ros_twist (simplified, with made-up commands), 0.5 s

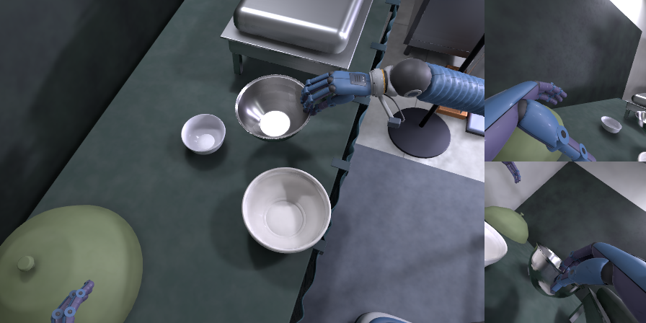R 688 -467 982, 61 22 -76, 71 28 65, 14, tips 15 26 145, 23 55 142, 6 55 141, -10 59 138. L 840 124 1108, 7 -86 -50, -94 11 -31, 116, tips 15 27 139, 23 -111 142, 6 -111 142, -11 -111 137. Camera 611 72 1702, 23 -41 -88, -92 -38 -6

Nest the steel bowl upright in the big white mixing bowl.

right_twist: {linear: {x: -0.090, y: 0.189, z: 0.053}, angular: {x: -0.08, y: 0.14, z: 0.46}}
right_gripper: {position: 0.000}
right_thumb: {thumb_x: 0.000, thumb_y: 0.000, thumb_z: 0.000}
right_index: {index_x: 0.000, index_y: 0.000, index_z: 0.000}
right_middle: {middle_x: 0.000, middle_y: 0.000, middle_z: 0.000}
right_ring: {ring_x: 0.000, ring_y: 0.000, ring_z: 0.000}
left_twist: {linear: {x: 0.000, y: 0.000, z: 0.000}, angular: {x: 0.00, y: 0.00, z: 0.00}}
left_gripper: {position: 0.116}
left_thumb: {thumb_x: 0.000, thumb_y: 0.000, thumb_z: 0.000}
left_index: {index_x: 0.000, index_y: 0.000, index_z: 0.000}
left_middle: {middle_x: 0.000, middle_y: 0.000, middle_z: 0.000}
left_ring: {ring_x: 0.000, ring_y: 0.000, ring_z: 0.000}
